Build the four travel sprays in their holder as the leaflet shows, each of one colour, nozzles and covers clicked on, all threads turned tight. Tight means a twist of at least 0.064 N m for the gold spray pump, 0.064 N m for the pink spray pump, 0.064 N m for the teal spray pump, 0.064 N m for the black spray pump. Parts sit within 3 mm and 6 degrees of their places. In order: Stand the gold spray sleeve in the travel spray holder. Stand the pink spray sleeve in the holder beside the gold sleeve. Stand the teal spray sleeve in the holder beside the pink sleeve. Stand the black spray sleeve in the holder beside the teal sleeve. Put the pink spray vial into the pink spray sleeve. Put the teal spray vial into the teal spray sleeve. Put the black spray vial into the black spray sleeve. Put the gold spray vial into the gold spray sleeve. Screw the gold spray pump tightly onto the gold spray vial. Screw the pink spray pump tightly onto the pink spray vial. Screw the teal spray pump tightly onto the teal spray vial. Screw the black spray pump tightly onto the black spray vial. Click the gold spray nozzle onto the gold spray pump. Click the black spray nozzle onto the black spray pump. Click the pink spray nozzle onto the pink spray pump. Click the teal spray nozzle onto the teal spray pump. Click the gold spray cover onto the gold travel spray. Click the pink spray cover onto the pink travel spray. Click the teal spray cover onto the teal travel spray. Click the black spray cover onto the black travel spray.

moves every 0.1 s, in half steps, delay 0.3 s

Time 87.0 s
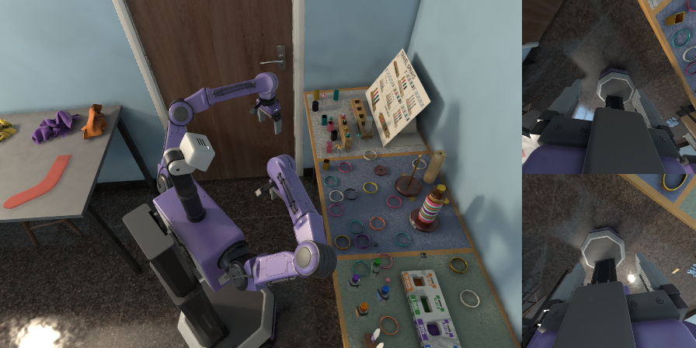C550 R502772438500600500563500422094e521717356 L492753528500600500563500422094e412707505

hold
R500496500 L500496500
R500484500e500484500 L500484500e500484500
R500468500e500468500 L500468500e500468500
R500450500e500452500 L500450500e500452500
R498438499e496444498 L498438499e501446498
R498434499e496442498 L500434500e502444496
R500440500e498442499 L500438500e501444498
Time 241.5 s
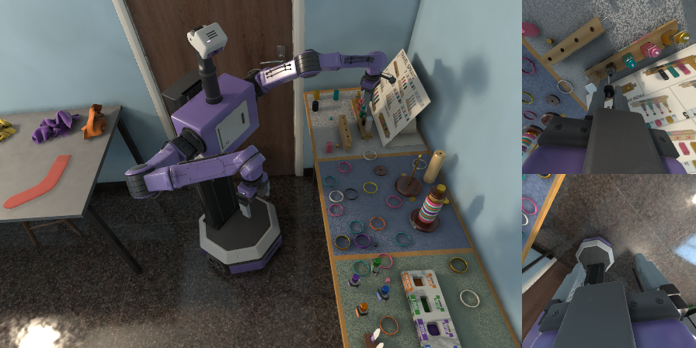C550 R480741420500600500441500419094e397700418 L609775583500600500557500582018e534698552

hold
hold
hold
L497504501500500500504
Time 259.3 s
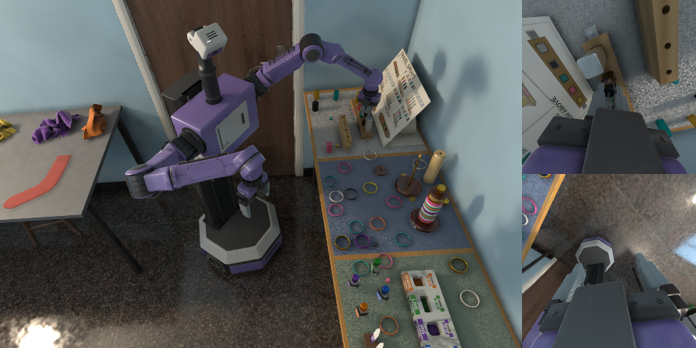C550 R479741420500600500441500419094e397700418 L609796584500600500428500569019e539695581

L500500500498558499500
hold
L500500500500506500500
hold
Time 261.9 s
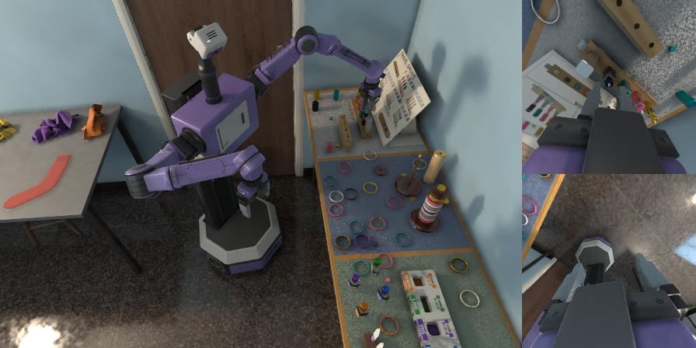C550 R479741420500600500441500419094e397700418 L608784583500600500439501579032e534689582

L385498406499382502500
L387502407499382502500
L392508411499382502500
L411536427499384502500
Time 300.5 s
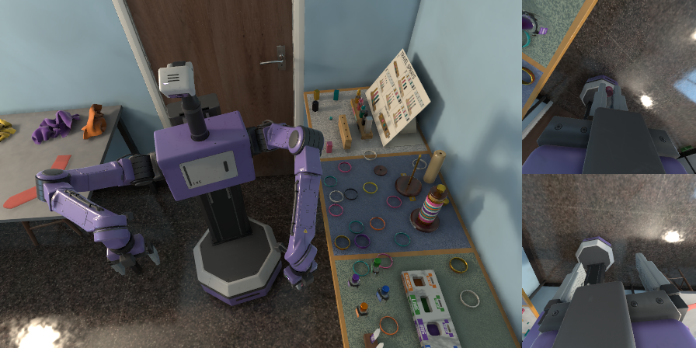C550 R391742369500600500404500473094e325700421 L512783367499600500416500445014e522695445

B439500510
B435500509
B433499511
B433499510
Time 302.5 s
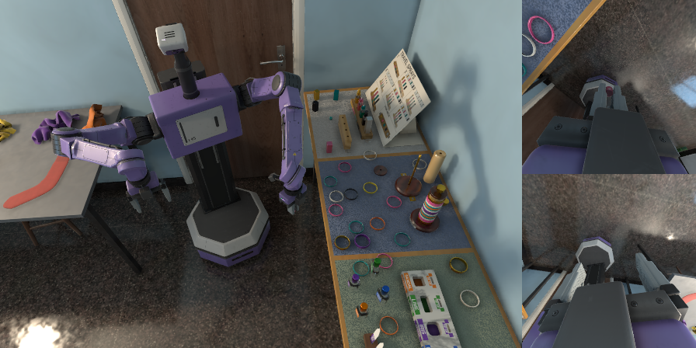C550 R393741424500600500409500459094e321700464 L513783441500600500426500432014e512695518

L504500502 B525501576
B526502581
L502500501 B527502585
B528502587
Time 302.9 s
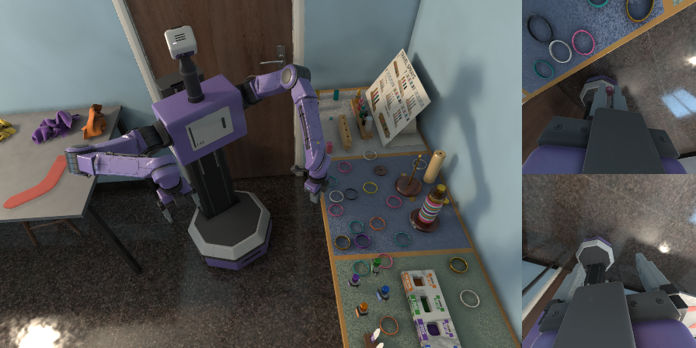C550 R426741415500600500419500441094e351700436 L540783456500600500442500419014e523695533

B529502588
B529502589
B529502589
B528502587
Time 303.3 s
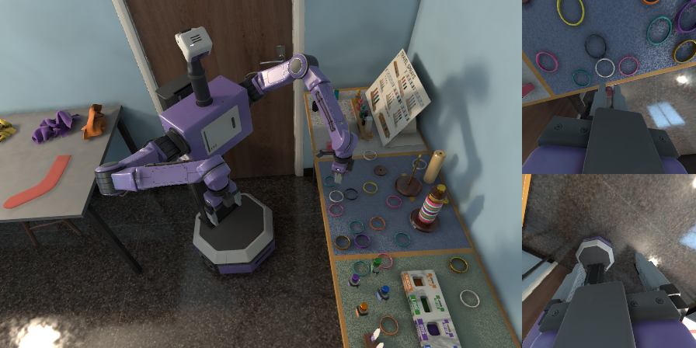C550 R465741413500600500435500424094e387700416 L565783480500600500463500407014e531695552

B527502585
B526502581
B525502577
B524502572
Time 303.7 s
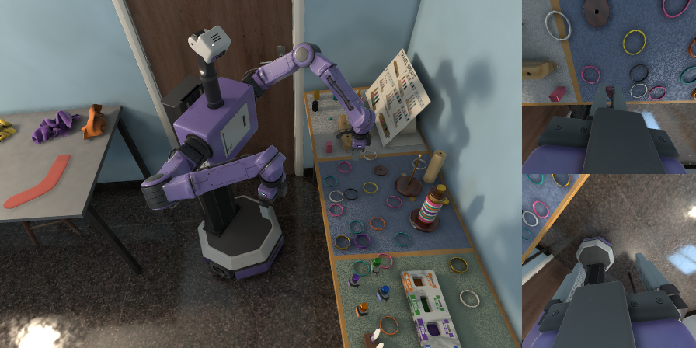C550 R499741420500600500453500411094e417700406 L583783507500600500484500401014e534695567

B522502566
B520501558
L498498499 B517501551
B514501544
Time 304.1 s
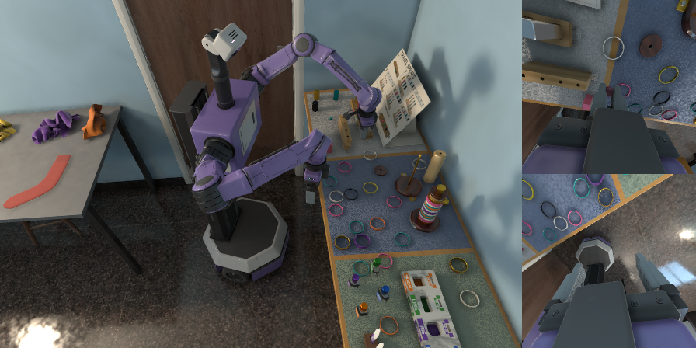C550 R532741434500600500474500403094e455700402 L594783537500600500506500400014e533695585

B512501537
R496498498 L499498497 B509501527
B506501518
R497500496 L500500496 B503501509
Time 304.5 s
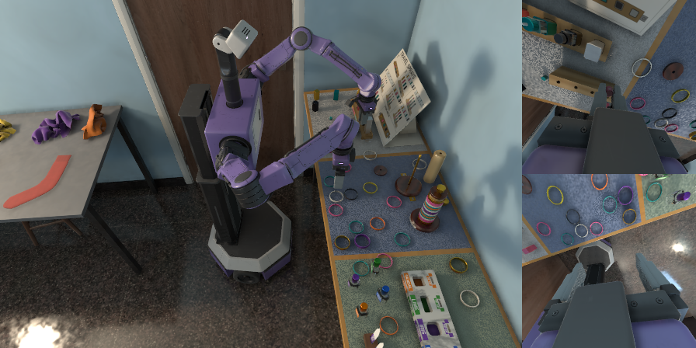C550 R553741448500600500489500401094e481700405 L598783560500600500521500402014e530695597

hold
hold
hold
R500500500
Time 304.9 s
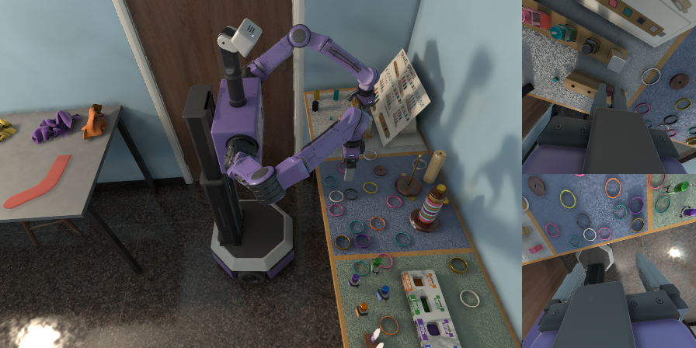C550 R560741454500600500495500400094e491700407 L599783568500600500527500404014e529695601

hold
hold
hold
L502500514500502500500 B500500500
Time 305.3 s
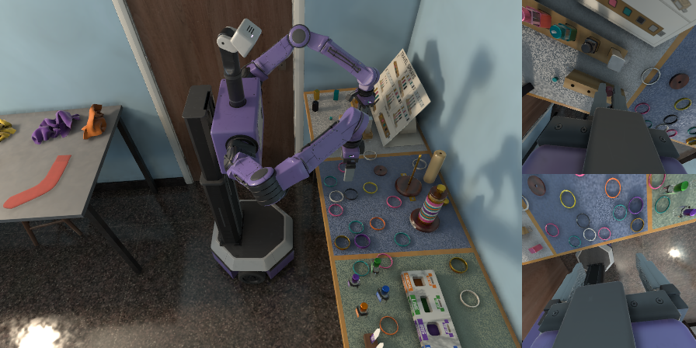C550 R559741453500600500495500400094e491700406 L599783568500600500527500404014e529695601

L508500535500506500500
L515500571500512500500
L523500606500518500500
L528500633500522500500
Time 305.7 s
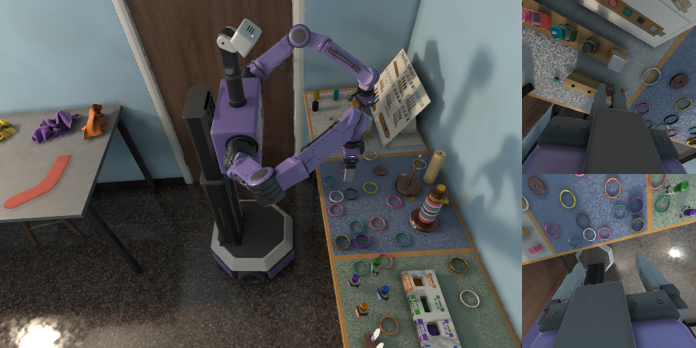C550 R559741453500600500495500400094e491700406 L599783569500600500526500403014e529695602

L530500647502522501500e493534570
L530500647502524501500
L530502643503522499500
L525512620501520498500
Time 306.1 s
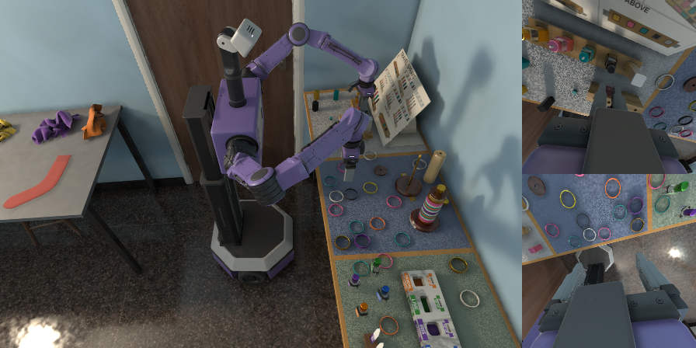C550 R559741453500600500495500400094e491700406 L603783589500600499515499401014e528698611

L519522591501514498500
L510528553
L506528525502504501500
L501522507
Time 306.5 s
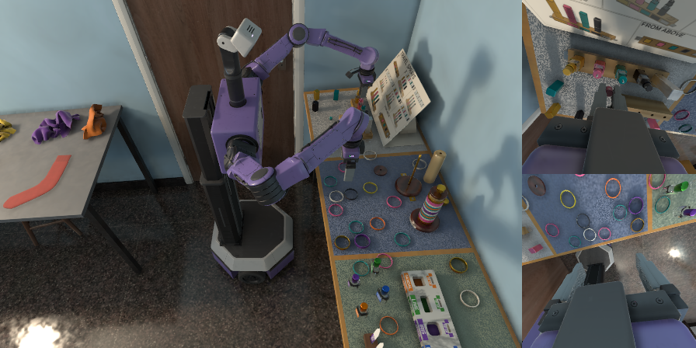C550 R559741453500600500495500400094e491700406 L608784610500600499503499400014e528705620

L502512501
L500506500
L500504500
hold
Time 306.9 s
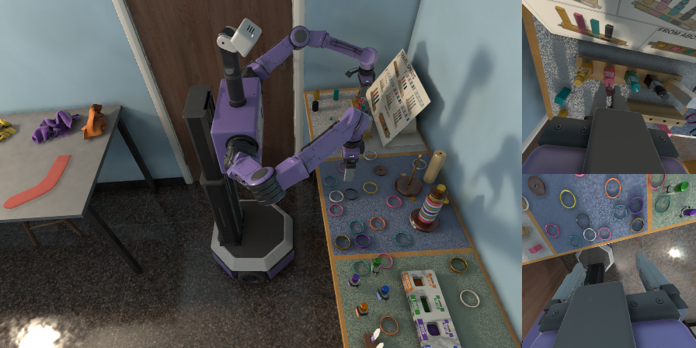C550 R559741453500600500495500400094e491700406 L609788613500600500502500400014e529707620

hold
hold
L500504500
L500510500498500499500
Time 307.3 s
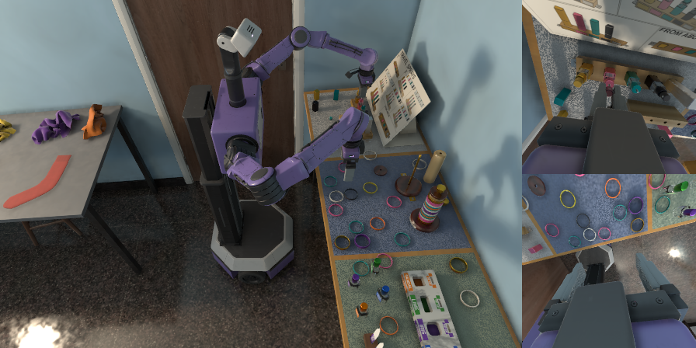C550 R559741453500600500495500400094e491700406 L609789613500600500502500400014e529708620

L500516500
L500520500
L500516500
L500514500
L500516500
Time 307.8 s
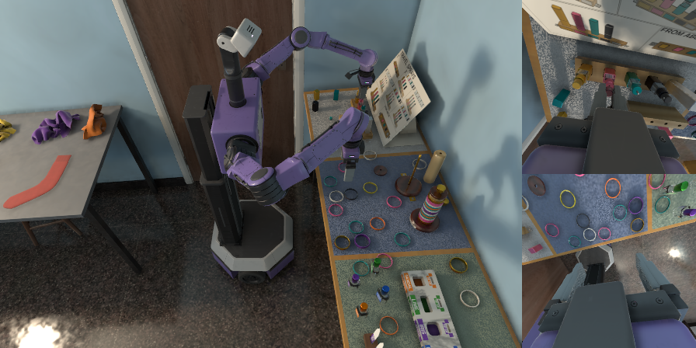C550 R559741453500600500495500400094e491700406 L609791613500600500502500400014e530709620

L498516499
L500518500
L501520498
L502524501
L499528502
L499532502
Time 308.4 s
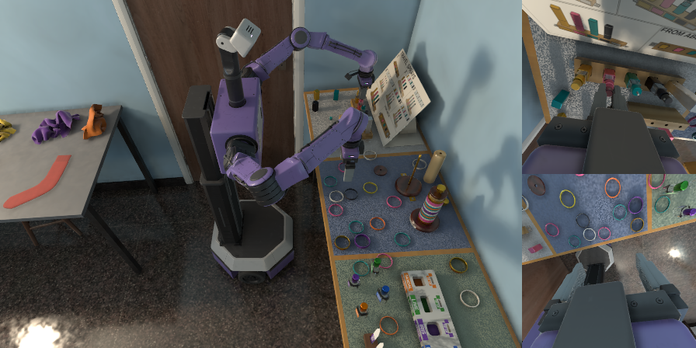C550 R559741453500600500495500400094e491700406 L609791613501600500502500400014e530709620

L499536502
hold
hold
L499534502
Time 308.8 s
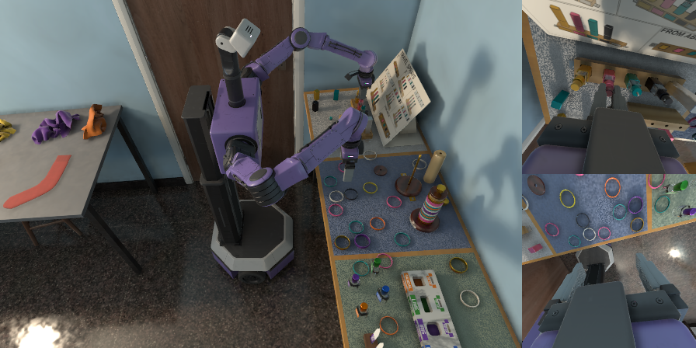C550 R559741453500600500495500400094e491700406 L609791613501600500502500400014e530709620

hold
hold
hold
L499520502
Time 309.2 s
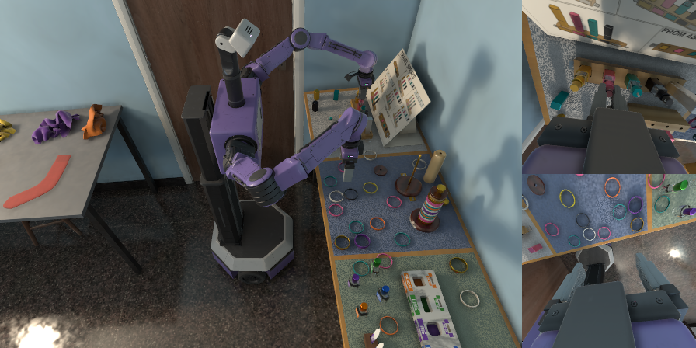C550 R558741453500600500495500400094e491700406 L609792613501600500502500400014e530710620

L498510504
L498508504
L497508501
hold
L498508499
hold
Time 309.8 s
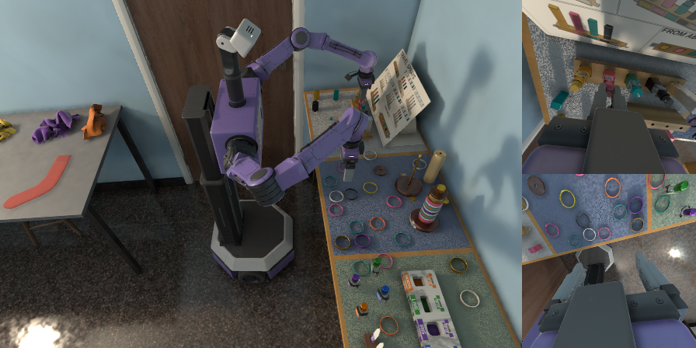C550 R559741453500600500495500400094e491700406 L609792613501600499502499400014e530709620

L501510498
hold
L502512501
hold
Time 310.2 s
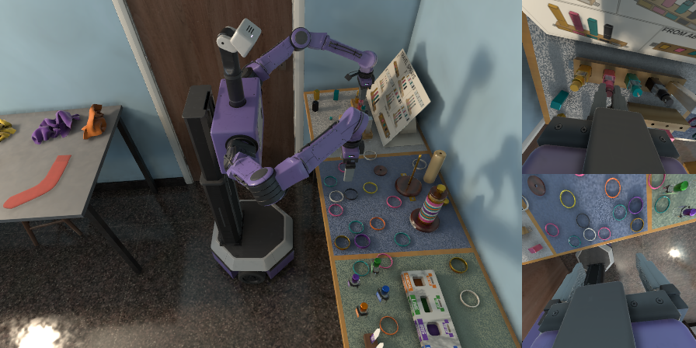C550 R559741453500600500495500400094e491700406 L609792613500600500502500400014e530709620

L501514503
L499518502
L499522502e499510506
L499528502e499512506
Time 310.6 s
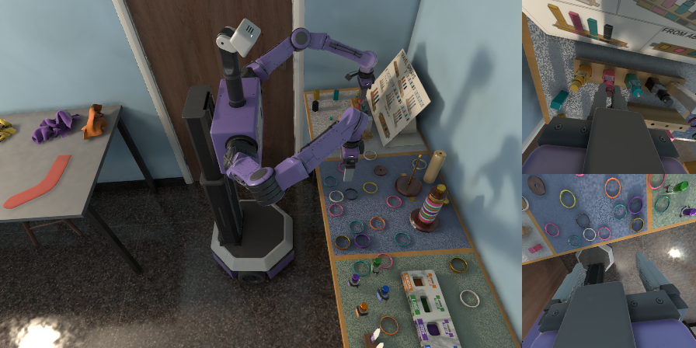C550 R559741453500600500495500400094e491700406 L609792613500600500502500400014e530709620

L499532502e502514505
hold
hold
hold
L499522502
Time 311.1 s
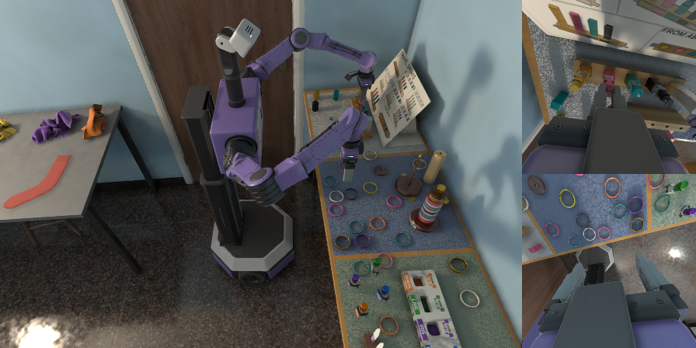C550 R559741453500600500495500400094e491700406 L609792613501600500502500400014e530710620

L498512504
L498508504
L496508503
L496508500
L496508498
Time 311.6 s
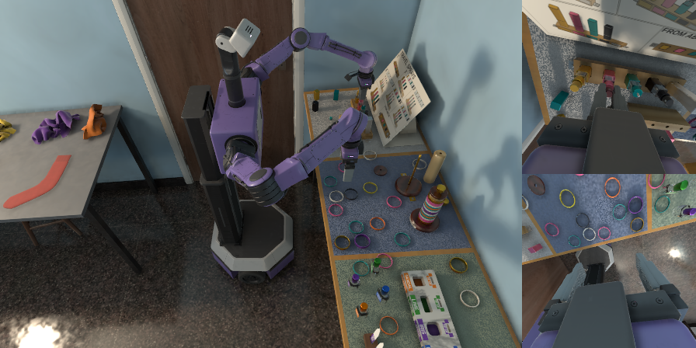C550 R559741453500600500495500400094e491700406 L609792613501600500502500400014e530710621

L499510497
hold
L503512499
L504512500
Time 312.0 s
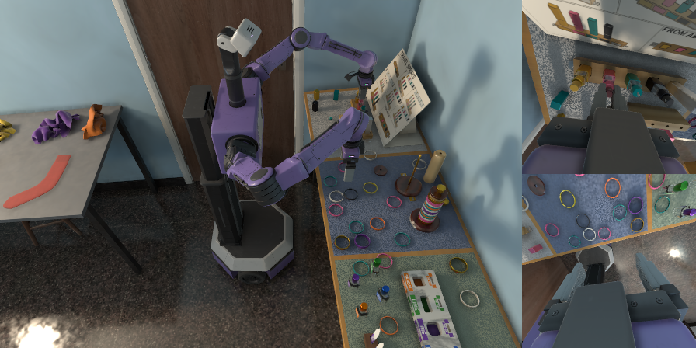C550 R559741453500600500495500400094e491700406 L609792613501600500502500400014e530709621

L503514504
hold
L500518504
L499522502
